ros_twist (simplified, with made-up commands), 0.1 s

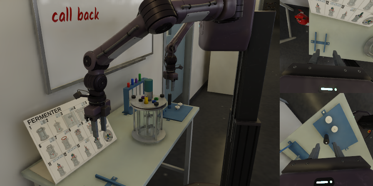R 275 -436 162, 0 0 -100, -65 76 0, 44. L 537 347 240, 0 0 -100, -29 -96 0, 44. Base. Camera 252 1108 691, 15 -93 -34, -99 -15 -2

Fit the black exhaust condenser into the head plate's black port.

right_twist: {linear: {x: 0.000, y: 0.001, z: -0.049}, angular: {x: 0.00, y: 0.00, z: 0.00}}
right_gripper: {position: 0.044}
left_twist: {linear: {x: 0.000, y: 0.000, z: 0.000}, angular: {x: 0.00, y: 0.00, z: 0.00}}
left_gripper: {position: 0.044}
cmd_vel: {linear: {x: 0.000, y: 0.000}, angular: {z: 0.00}}
